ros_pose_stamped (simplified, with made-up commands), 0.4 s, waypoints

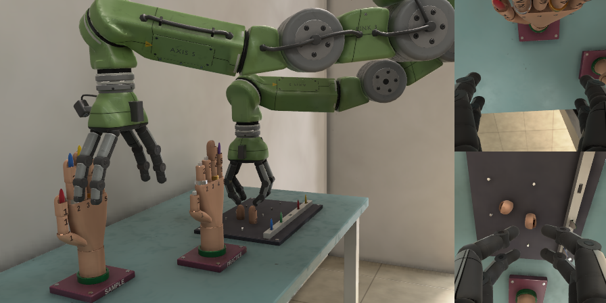R 440 16 879, 0 0 -100, -98 -20 0, 28, tips 18 -22 146, 18 22 147, -18 22 147, -18 -22 147. L 424 449 1007, 0 0 -100, 0 -100 0, 126, tips 18 74 147, 18 -74 147, -18 -74 147, -18 74 147. Base. Camera -144 1014 1185, 53 -83 -16, -84 -54 -3
right_pose: {position: {x: 0.4404, y: 0.0162, z: 0.8792}, orientation: {x: 0.775, y: -0.632, z: -0.001, w: 0.001}}
right_gripper: {position: 0.0281}
right_thumb: {thumb_x: 0.0181, thumb_y: -0.0216, thumb_z: 0.1461}
right_index: {index_x: 0.0184, index_y: 0.0224, index_z: 0.1467}
right_middle: {middle_x: -0.0184, middle_y: 0.0218, middle_z: 0.1466}
right_ring: {ring_x: -0.0184, ring_y: -0.0223, ring_z: 0.1465}
left_pose: {position: {x: 0.4235, y: 0.4487, z: 1.0072}, orientation: {x: 1.000, y: 0.000, z: -0.002, w: 0.002}}
left_gripper: {position: 0.1261}
left_thumb: {thumb_x: 0.0184, thumb_y: 0.0740, thumb_z: 0.1466}
left_index: {index_x: 0.0184, index_y: -0.0741, index_z: 0.1465}
left_middle: {middle_x: -0.0184, middle_y: -0.0741, middle_z: 0.1465}
left_ring: {ring_x: -0.0184, ring_y: 0.0741, ring_z: 0.1465}
base: {forward: 0.0000, left: 0.0000, turn_left: 0.000}

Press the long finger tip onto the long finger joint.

right_pose: {position: {x: 0.4398, y: 0.0159, z: 0.8733}, orientation: {x: 0.775, y: -0.632, z: 0.000, w: 0.000}}
right_gripper: {position: 0.0282}
right_thumb: {thumb_x: 0.0181, thumb_y: -0.0220, thumb_z: 0.1458}
right_middle: {middle_x: -0.0184, middle_y: 0.0221, middle_z: 0.1465}
right_ring: {ring_x: -0.0184, ring_y: -0.0226, ring_z: 0.1464}
left_pose: {position: {x: 0.4235, y: 0.4486, z: 1.0073}, orientation: {x: 1.000, y: 0.000, z: -0.002, w: 0.002}}
base: {forward: -0.0001, left: 0.0001, turn_left: 0.000}
